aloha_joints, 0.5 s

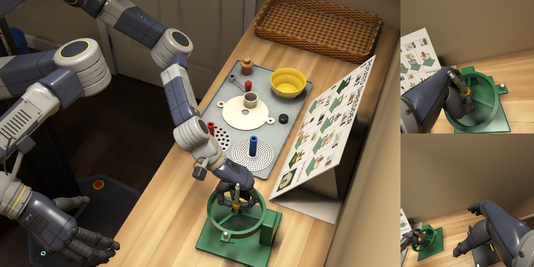R joints -19 103 83 104 -51 -100 -37, 525 -319 1219, 31 59 -74, 88 -47 -1, 96, tips 15 -12 123, 21 106 124, 4 106 125, -13 107 122, -28 104 102. L joints 3 59 -70 55 20 -62 86, 666 -10 931, 13 -27 -95, -92 -40 -1, 11, tips 17 -29 107, 19 -63 107, 6 -45 62, -10 -43 56, -22 -41 51. Torso joints 667. Base. Camera 917 -597 1997, -33 55 -77, 87 48 -3
[0.059, 1.035, -1.220, 0.961, 0.343, -1.088, 1.502, 0.11, 0.017, -0.029, 0.107, 0.019, -0.063, 0.107, 0.006, -0.045, 0.062, -0.010, -0.043, 0.056, -0.022, -0.041, 0.051, -0.324, 1.799, 1.453, 1.813, -0.885, -1.749, -0.644, 1.00, 0.015, -0.012, 0.123, 0.021, 0.106, 0.124, 0.004, 0.106, 0.125, -0.013, 0.107, 0.122, -0.028, 0.104, 0.102, 0.667, 0.000, 0.000, 0.000]

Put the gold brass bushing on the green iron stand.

[0.048, 0.990, -1.226, 0.913, 0.293, -1.017, 1.535, 0.11, 0.017, -0.027, 0.107, 0.018, -0.064, 0.107, 0.006, -0.045, 0.063, -0.011, -0.042, 0.056, -0.021, -0.041, 0.051, -0.325, 1.800, 1.453, 1.813, -0.885, -1.749, -0.644, 1.00, 0.015, -0.012, 0.123, 0.021, 0.106, 0.124, 0.004, 0.106, 0.125, -0.013, 0.107, 0.122, -0.028, 0.104, 0.102, 0.667, 0.000, 0.000, 0.000]
